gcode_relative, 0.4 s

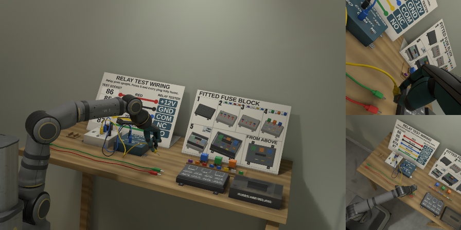R 436 -273 97, -4 -26 -96, 95 -32 5, 0, tips 11 28 104, 14 46 105, 5 37 57. Base. Camera -913 -712 640, 93 26 -27, 30 -95 11

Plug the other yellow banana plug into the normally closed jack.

G91 G1 X60.4 Y48.0 Z15.9 A22.9 B-7.9 C-5.2 S0.0
M100 (middle) 0.0 0.0 -1.5
